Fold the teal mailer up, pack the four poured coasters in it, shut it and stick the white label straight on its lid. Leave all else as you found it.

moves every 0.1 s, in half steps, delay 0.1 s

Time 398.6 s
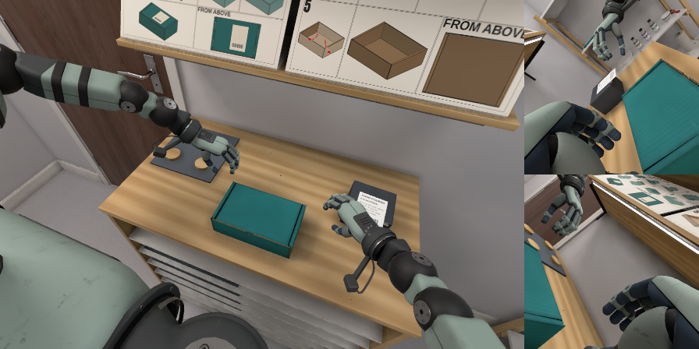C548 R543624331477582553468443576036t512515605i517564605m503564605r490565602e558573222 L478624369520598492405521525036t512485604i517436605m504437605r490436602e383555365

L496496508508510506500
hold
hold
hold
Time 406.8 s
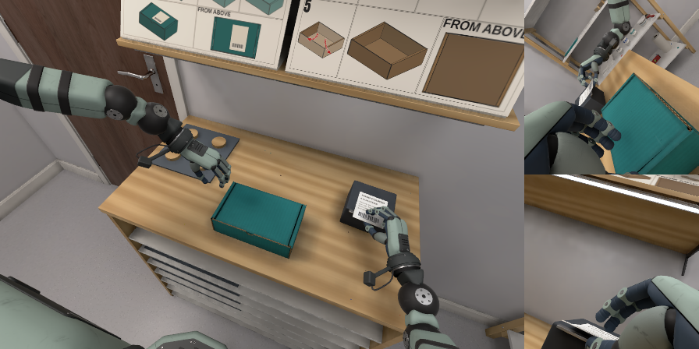C548 R571637339468551580531426559013t513525604i520550605m505550605r491533556e557590244 L473624357517598495406518529036t512485604i517436605m504437605r490436602e380553351

Rt500504500i500495500m500496500
Rt500504500i500495500m500496500
Rt500504500i500495500m500496500
Rt500504500i500495500m500495500
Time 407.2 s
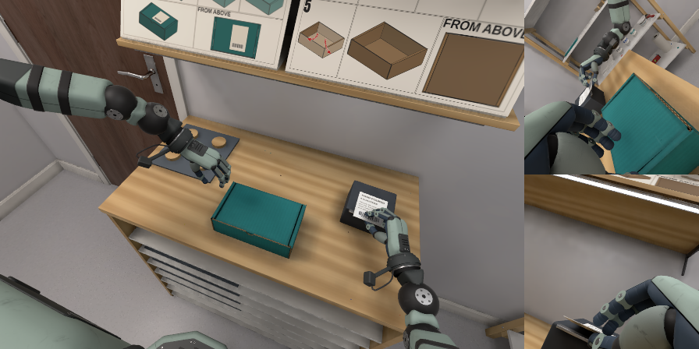C548 R571637339469551580531426559003t513530604i520545605m505546605r491533556e557590244 L473624357517598495406518529036t512485604i517436605m504437605r490436602e380553351

Rt500504500
R496496498t500504500m500499500 L500498500502500500500t500499500i500502500m500501500r500501500
R494488496t500502499i499498499m500499499 L516500509508504508500t501496500
R492478490t502517493i497492496m499492495r500500499 L535500520517508515500t500499500i500501500
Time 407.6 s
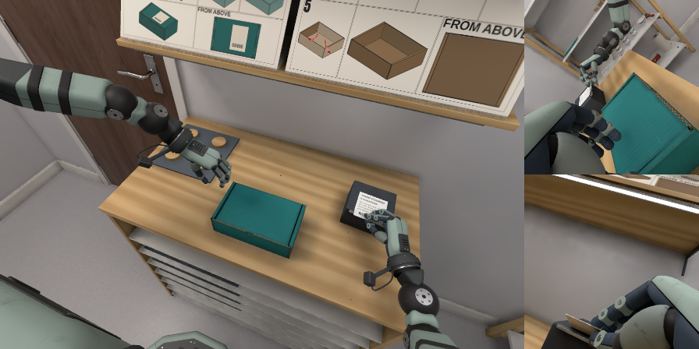C548 R571636339469551580531425559000t511531605i520541605m505544606r491533556e557589244 L474624358515599497406515531034t512484604i517438605m504437605r490437602e382552351

R487466477t505530484i495485493m498484491r500500497 L547500526521508517500
R482456463t507537475i494481489m498481487 L545498522521508517500t500501500
R476444455t507536477i494480489 L527498511
R472436451m498482488r500500498
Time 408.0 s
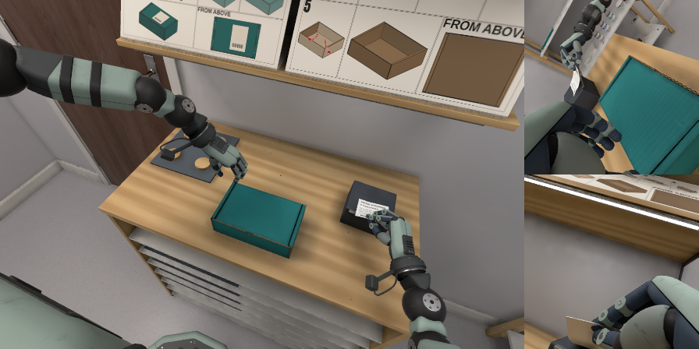C548 R568627332469551580531425559000t511534603i519540605m505542604r491533553e559581233 L483624362504599509407500537033t512483604i517438605m504437605r490437602e397548349

R466430452t508535477r500500498 L494498500502500500500
R456430458r500500498
R435450485500496500500r500500498
R417476514500494500500
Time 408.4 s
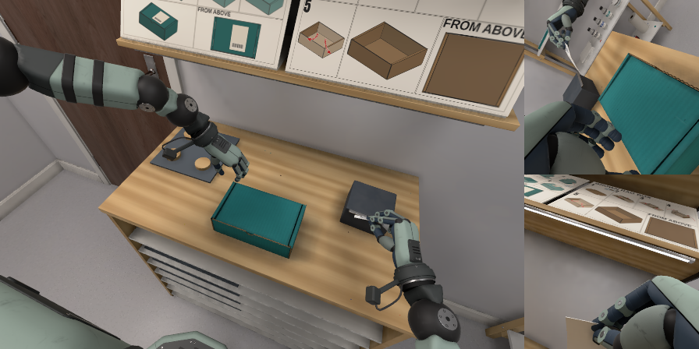C548 R558614325468551580530425559000t511534603i519540605m505542605r491533551e556575215 L483624362504599510407500537033t512483604i517438605m504437605r490437602e398548349

R407492531500494500500i493480488r500501498
R406496535500494500500
R402498535500494500500
R401498533500496500500i493481489r500501498
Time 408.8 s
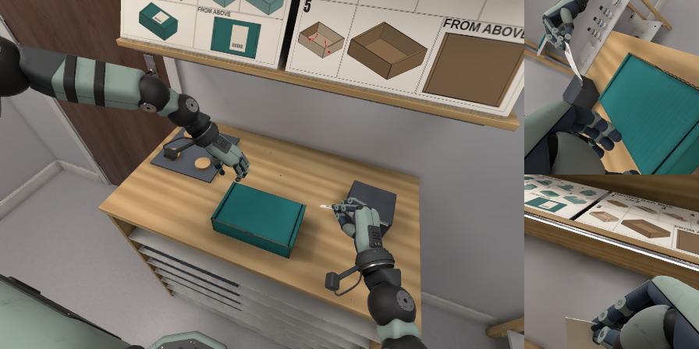C548 R538613332465551579528425561000t511534603i520540605m505542605r491534549e557576221 L483624363504599510407500537033t512483604i517438605m504437605r490437602e398548349

R403496533500496500500e509516556 L496498498
R403498533500494500500e509516562
R403500533500494500500e506520572
R407500533
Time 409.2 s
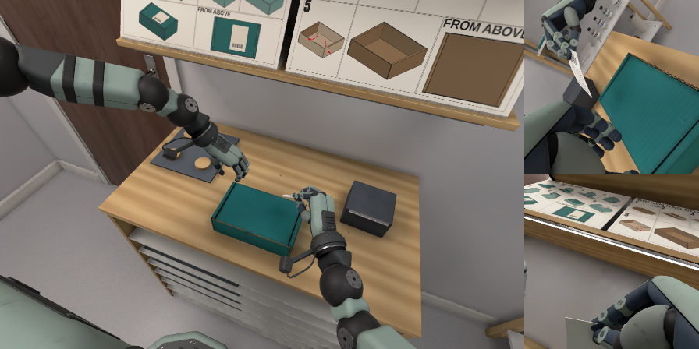C548 R518613339462551577525425562000t512534603i520540605m505542605r491535547e559579234 L483624363504599510407500537033t512483604i517438605m504437605r490437602e398548349

R423524528500496500500
R445542523
R471534511
hold
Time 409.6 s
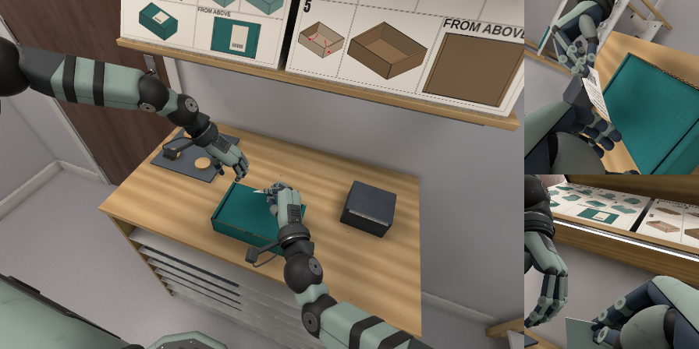C548 R506619344461551576525426562000t512534603i520540605m505542605r491535547e558585248 L483624363504599510407500537033t512483604i517438605m504437605r490437602e398548349

L498498496
hold
hold
hold
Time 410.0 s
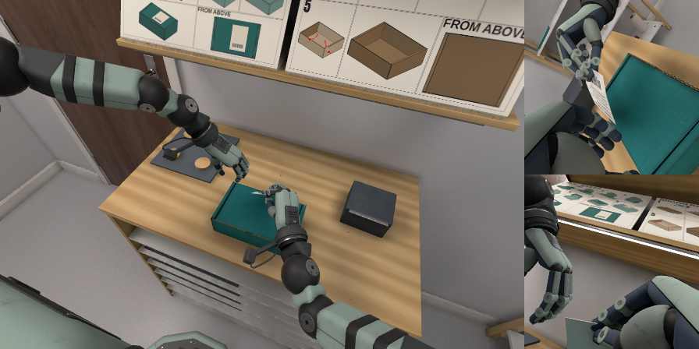C548 R506619344460551577525426562000t512534603i520540605m505542605r491535547e558585248 L483624363504599510407500537033t512483604i517438605m504437605r490437602e398548349

R498500502
L496498500
hold
hold
hold
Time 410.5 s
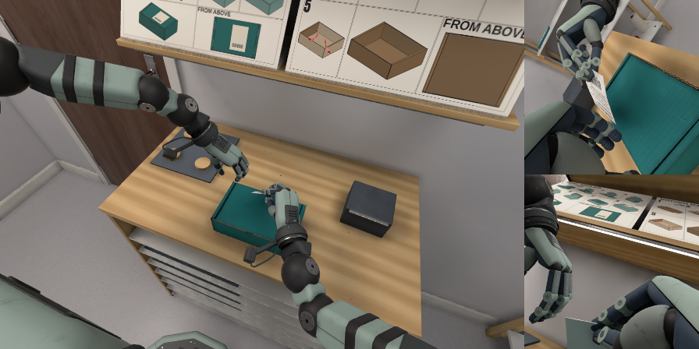C548 R506620344460551577524426562000t512534603i520540605m505542605r491535547e558585248 L483624363504599510407500537033t512483604i517438605m504437605r490437602e398548349

R498502498504506508500
R498506498507514518500
R496510498509516522500
R496510498509516522500
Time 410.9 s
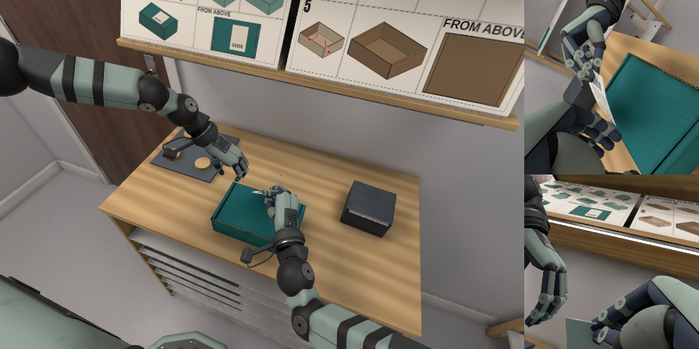C548 R506621344462543581537426557000t512534603i520540605m505542605r491535547e556591251 L483624363504599510407500537033t512483604i517438605m504437605r490437602e398548349

R496518496507510514500
R496526494
R493526488
R493524484i493480488m498481487r500501500
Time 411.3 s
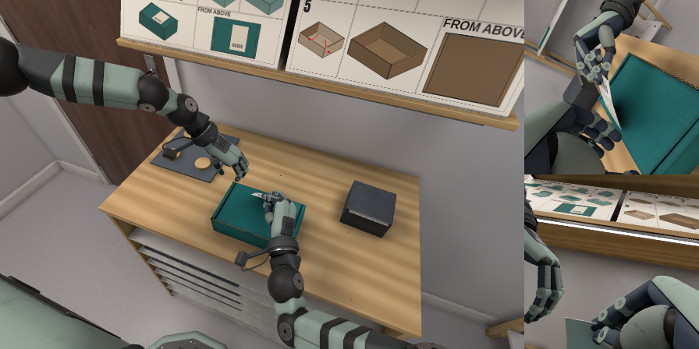C548 R506626343463539584544427553000t512534603i520540605m505542605r491535547e554597254 L483624363504599510407500537033t512483604i517438605m504437605r490437602e398548349

R491524482
R489524483e494522490 L504500496
R491524484e493522486 L531504484
R493522486e493520488 L565508471
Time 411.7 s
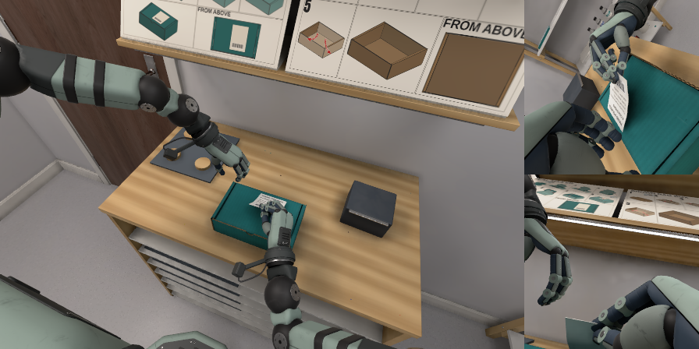C548 R504631340463539584544427553000t511534603i519540605m505542605r491536547e552601252 L485625362504599510407500537033t512483604i517438605m504437605r490437602e400548349

R496522490e492520492 L582510464
R498522490e492518492 L584512464
R498514494 L580514466
L573520468
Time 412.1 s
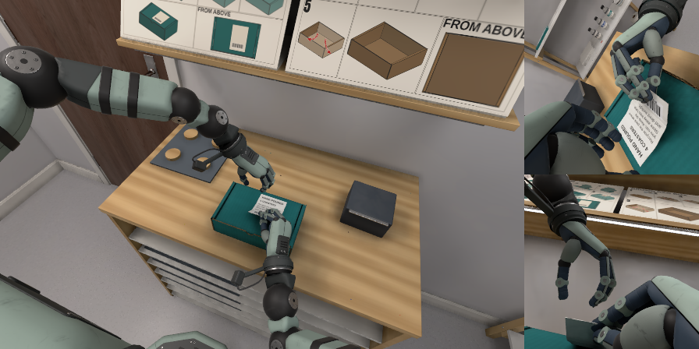C548 R504635338463539584544427553000t511534603i519540605m505542605r491536547e551604250 L504628355503599510407499537033t512483604i517438605m504437605r490437602e416552345

L549538478500500498500
L521558487
L504556496
L498542498
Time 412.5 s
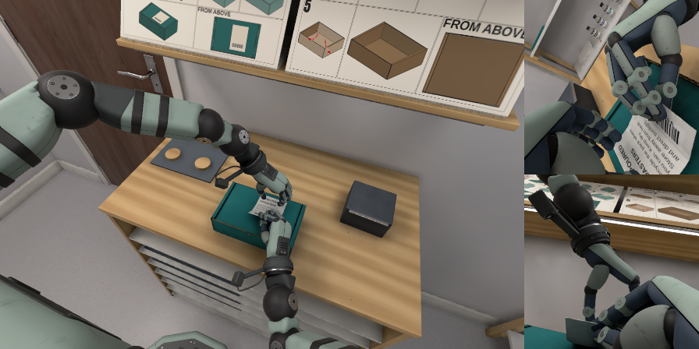C548 R504635339463539584544427553000t511534603i519540605m505542605r491536547e551604251 L511638351504599509407500537033t512483604i517438605m504437605r490437602e425560343

R496498498 L496520498
L494512498
hold
hold
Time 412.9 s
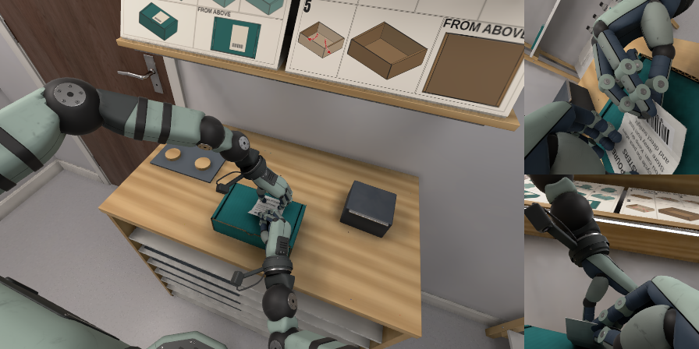C548 R504635339463539584544427553000t511534603i519540605m505542605r491536547e551605251 L511639351505599510407501537033t512484604i517439605m504438605r490437602e425561342

Rt507528485i495484491m498485490 Li501498501
Rt502510496i498494497m499495497
Rt500499500i500501500m500501500 Lt501498501
Li501497501
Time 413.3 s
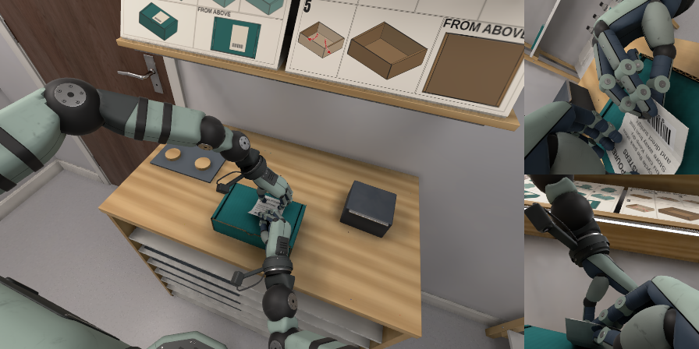C548 R504635338463539584544427553000t511533603i519540605m505543605r491536547e551605251 L511639351505599510407501537033t512484604i518440605m504438605r490437602e425561342

Rt500499500i500501500m500501500
L494512498i500497501
Rt501498499i500503500m500503499 L494512498
R498498496t502493500i500509500m500508499r500499502 Lt501499500
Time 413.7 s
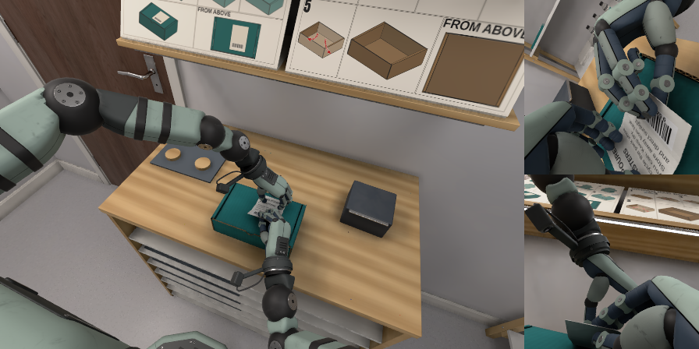C548 R504635338463539584544427553000t510532603i519542605m505545605r491536547e551604251 L511639351505599510407501537033t512483605i518439606m504438605r490437602e425561342

R491490476t502488501i500514501m500512500r500498505e505502474 Lt501499499i500496500
R490478450t503484501i500515501m500512501r500498506e512494451
R510468427498496496500t506485501r500499505
R538462420496492492500t509487500r500500504 Lt496500500
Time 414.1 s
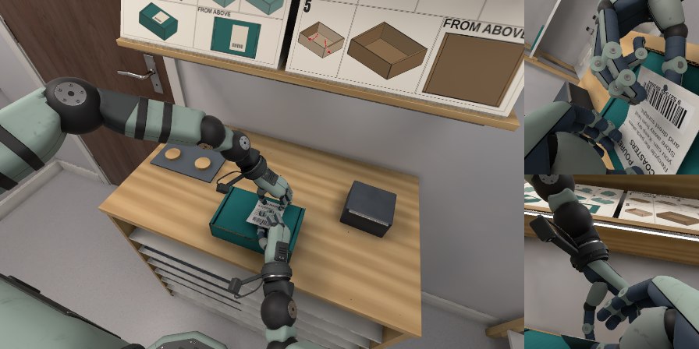C548 R505632331463540584542427554027t507518604i519557606m505557605r491534553e553602242 L511639351505599509407501537033t515482604i518437605m504438605r490437602e425561342

R549466440491486484500t510492500
R550476467487480477500m500501500 L494510502
R545484486485476473500t502500500 L492498500t498501501i500499501
R544488492485476471500t500502500 L490488493t498502501
